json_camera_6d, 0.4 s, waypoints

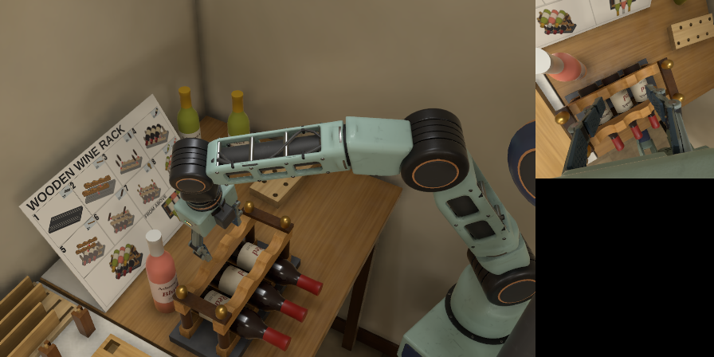R -95 112 1097, 7 47 88, 60 -72 33, 80. Base. Camera 1070, 0 -71 -71
{"arm": {"position": [-0.095, 0.112, 1.097], "rotation": [-0.794, -0.508, 0.334, 0.604, -0.723, 0.335], "gripper": 0.080}, "base": [0.000, 0.000, 0.000]}

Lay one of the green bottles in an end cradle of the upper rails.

{"arm": {"position": [-0.100, 0.064, 1.149], "rotation": [-0.967, -0.178, 0.181, 0.221, -0.942, 0.252], "gripper": 0.080}, "base": [0.000, 0.000, 0.000]}
